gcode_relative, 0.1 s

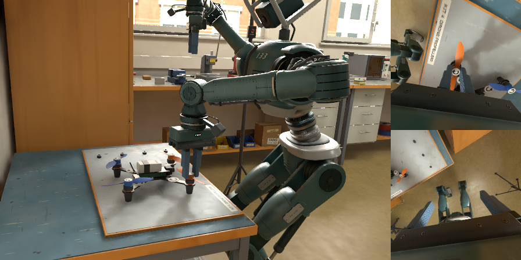R 337 -100 1101, 0 0 -100, 0 -100 0, 110. L 385 387 806, 1 0 -100, 91 41 1, 19. Base. Camera 488 1232 1138, -13 -96 -25, -99 12 5

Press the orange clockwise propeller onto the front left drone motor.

T2 G91 G1 X-0.1 Y0.1 Z1.6 A0.0 B0.0 C0.0 S0.0
